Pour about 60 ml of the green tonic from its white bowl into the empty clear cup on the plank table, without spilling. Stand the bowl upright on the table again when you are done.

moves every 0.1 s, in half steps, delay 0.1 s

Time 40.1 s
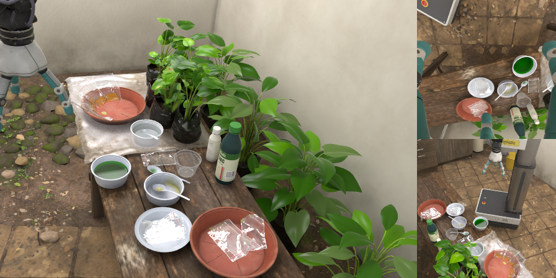C536 R426625432500600499540501592142t500418647i571541647m429541647e415564411

hold
R505500509503500499500
R515500521506502496500
R531498541511504494500
R545498560518504492500
R551496571521506491500
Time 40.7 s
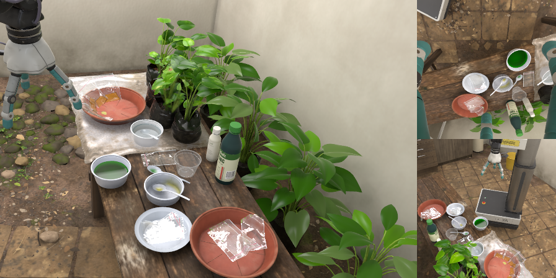C536 R432625441504600508542491591142t500418647i571541647m429541647e418564414

R554492574522506489500
R554490574522506488500
R554488574522506488500
R554486574522506488500
R552484573522506489500
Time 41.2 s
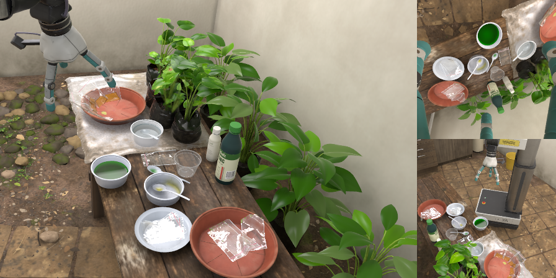C536 R447622462515595527545469584142t500418647i571541647m429541647e426564424

R544484561519504491500
R532486543514504493500
R518490525509502495500
R507496509
hold
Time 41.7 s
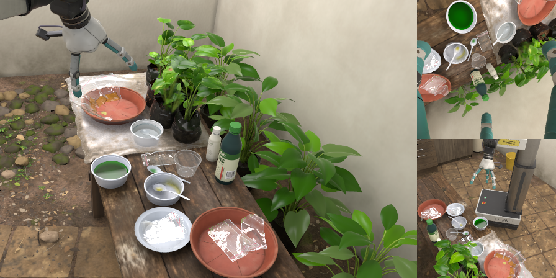C536 R455620473521591536545458579142t500418647i571541647m429541647e430564429

hold
hold
R500504500
R500512500e501514498
R500524500e501524498
R500532500e501534498
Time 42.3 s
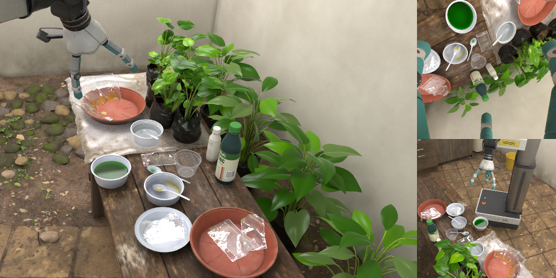C536 R455622473521591537545458579142t500418647i571541647m429541647e430566429

R500540500e500538500
R500548500e502542501
R500554500e503544503
R500556500e503544503
R498554499e501544503
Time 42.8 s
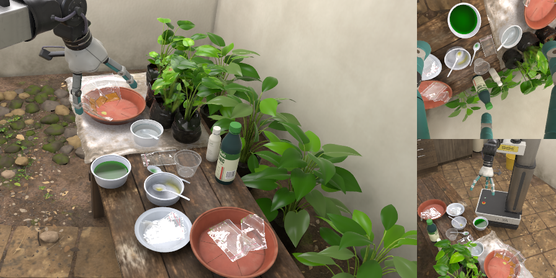C536 R455633473520591536545459579142t500418647i571541647m429541647e430576429

R498552499e500544500
R501554498e502544501
R501554498e502544501
R500554500e502544501
R500552500e500544500
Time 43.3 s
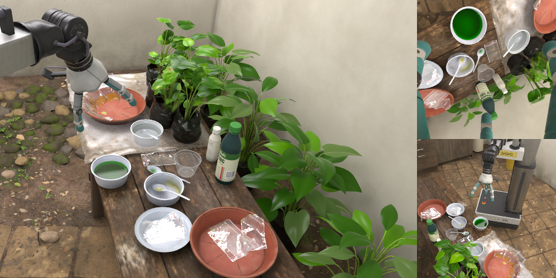C536 R455647473520591535545459580142t500418647i571541647m429541647e430591430

R500552500e500544500
R500552500e500544500
R500552500e500544500
R500552500e500544500
R500554500e502544501
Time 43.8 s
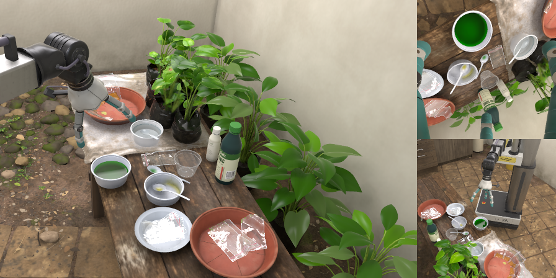C536 R455659473520591535545459579142t500418647i571541647m429541647e430603430

R500554500e502544501
R500554500e502544501
R500554500e500544500
R500552500e500544500
R498552499e500544500
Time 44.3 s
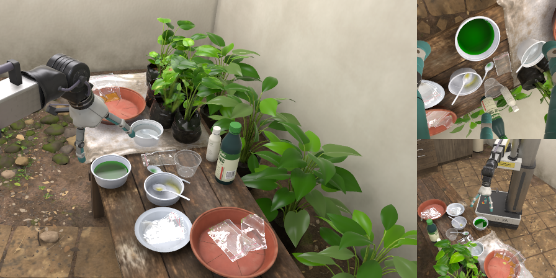C536 R455671473520591535545459580142t500418647i571541647m429541647e430613430

R498554499e500544500
R500554500e502544501
R500550500e501544498
R501542498e497544492
R500530500e497534492
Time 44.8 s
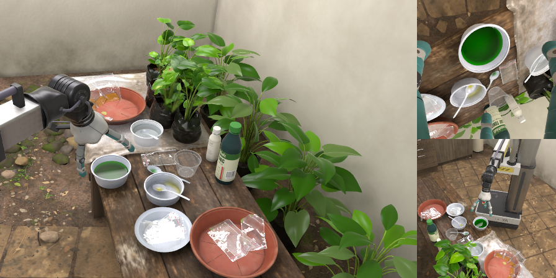C536 R455684473521591536545458579142t500418647i571541647m429541647e430628429

R500516500e499518497
R500506500e500506500
hold
hold
hold
R502502505499500502500t500503500i498499500m502499500
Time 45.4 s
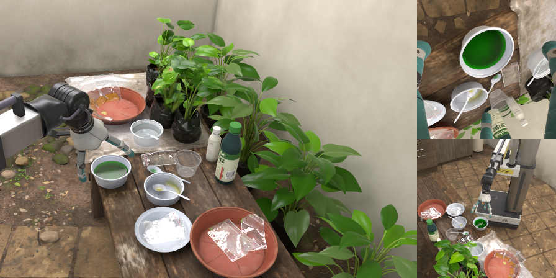C536 R455687473521591536545458579142t500418647i571541647m429541647e430631429

R506504511497500503500t500505500i496498500m504498500
R511506520494500504500i496498500m504498500
R514508523491500507500t500503501i496498501m504498501
R515510526489500506500t500511503i485491504m515491504
R513508525489500506500t500501500i499500500m501500500
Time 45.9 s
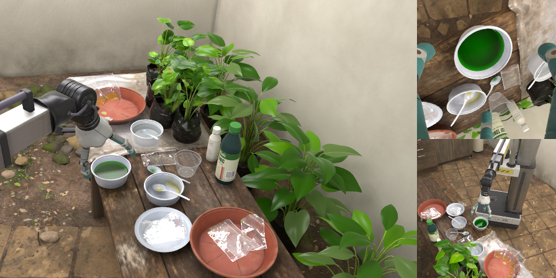C536 R457688477517593531546464581136t500424647i566538647m434538647e435631438

R511506522491502505500t500505501i493496502m507496502
R509504515494502504500t500495498i507504497m493504497
R504502506
R501500503
hold
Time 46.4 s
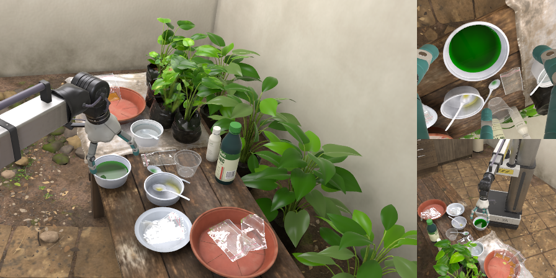C536 R460690481514596526548471583131t500426647i563537648m437537648e438631444

hold
hold
R500510500e500510500
R500526500e500526500
R500542500e502538501
